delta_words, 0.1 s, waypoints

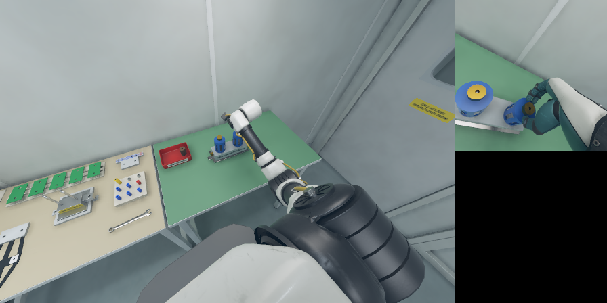R 57 554 605, 0 100 0, -18 0 98, 33, tips 14 23 124, 24 70 125, 7 72 125, -10 41 59, -22 40 53. Base. Head -34 50. Camera 701, 0 77 64, 100 0 0

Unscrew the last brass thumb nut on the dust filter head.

R left 1 near 1 tipaway 0 open 2t500499500i499502500m500499500r500499504l500499503 B500500500 E501500
